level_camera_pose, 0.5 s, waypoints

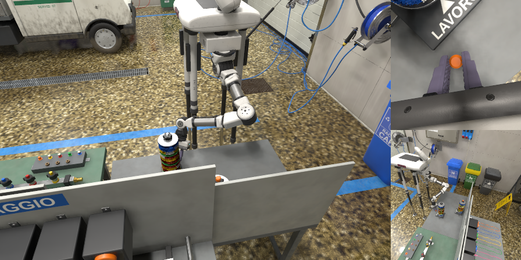R -124 1059 990, -16 91 -39, -92 0 38, 19. Base. Camera 1079, -1 65 76, 100 2 0
R469765497484591461408500538019 B500500500

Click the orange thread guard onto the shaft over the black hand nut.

R471721493484591461408500538000
